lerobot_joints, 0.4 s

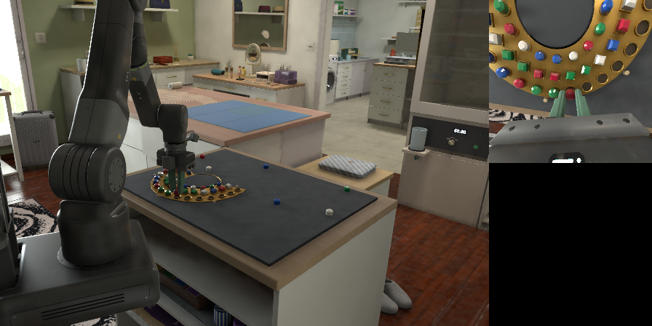R joints -59 39 109 0 32 19, 312 290 42, 0 0 -100, 63 -78 0, 18. Torso joints 504. Base. Camera 40 -846 533, 38 86 -33, 92 -39 2
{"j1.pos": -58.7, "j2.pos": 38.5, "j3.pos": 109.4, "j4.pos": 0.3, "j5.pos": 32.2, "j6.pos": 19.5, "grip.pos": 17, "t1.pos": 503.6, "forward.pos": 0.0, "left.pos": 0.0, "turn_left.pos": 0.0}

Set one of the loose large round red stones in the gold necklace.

{"j1.pos": -58.6, "j2.pos": 40.5, "j3.pos": 109.5, "j4.pos": 0.4, "j5.pos": 30.1, "j6.pos": 19.3, "grip.pos": 0, "t1.pos": 503.6, "forward.pos": 0.1, "left.pos": -0.1, "turn_left.pos": 0.0}
